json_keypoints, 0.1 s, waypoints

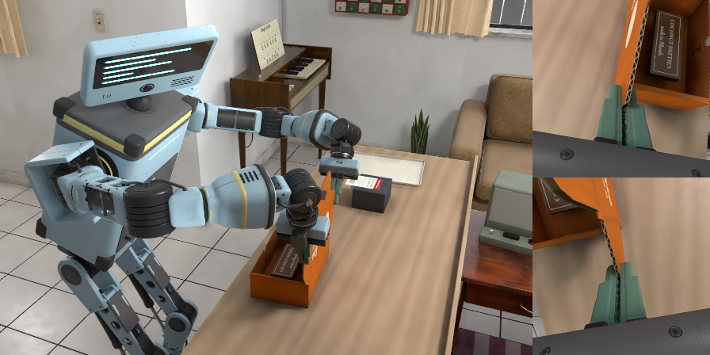R 606 -187 191, 0 21 -98, 100 1 0, 2. L 603 140 163, 1 -70 -72, -100 -1 -1, 2. Base. Camera 858 -1157 935, -29 83 -47, 95 32 -2
{"right": {"points": [605.8, -212.1, 308.7, 594.9, -187.4, 191.3, 616.5, -187.2, 191.3]}, "left": {"points": [601.5, 224.0, 249.0, 591.9, 140.2, 163.0, 613.6, 140.4, 163.1]}, "base": [0.0, 0.0, 0.000]}

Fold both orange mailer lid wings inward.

{"right": {"points": [595.3, -211.6, 308.7, 586.8, -185.7, 191.3, 609.9, -188.3, 191.3]}, "left": {"points": [583.5, 222.4, 249.0, 584.1, 137.9, 163.0, 607.3, 141.1, 163.1]}, "base": [0.1, -0.3, 0.000]}
